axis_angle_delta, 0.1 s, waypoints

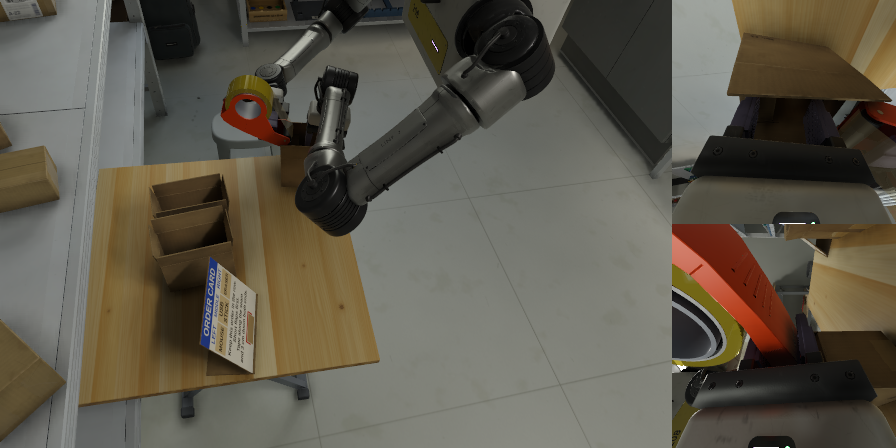R 406 -59 263, 18 98 -3, 19 -6 -98, 30. L 279 -31 235, 17 -4 -99, 97 -20 17, 56. Base. Camera 485 826 1079, -18 -57 -80, -98 21 7

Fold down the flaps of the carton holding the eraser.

right position: 0.1 -2.4 3.1; rotation: 0.95 0.14 0.29 0.3; gripper: 0.0
left position: 0.2 0.0 1.6; gripper: 9.4
base: 0.0 0.0 0.0
